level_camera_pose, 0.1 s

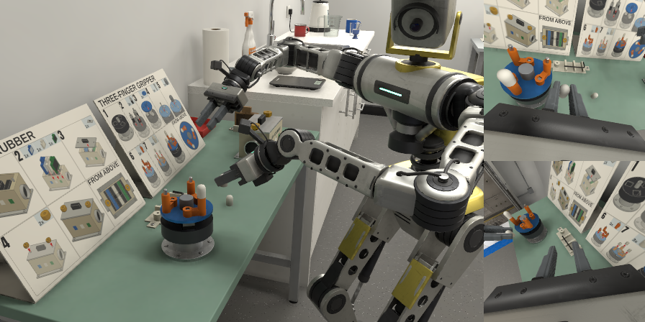R -92 399 1192, -54 57 -62, -75 0 66, 30. L -36 455 967, -72 56 41, 50 0 87, 18. Base. Camera 603, 0 39 92, 100 -1 0
R477600548446557438425500566030 L491614492428556541550500587018 B500500500

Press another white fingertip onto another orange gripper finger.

L482605491428556541550500587000
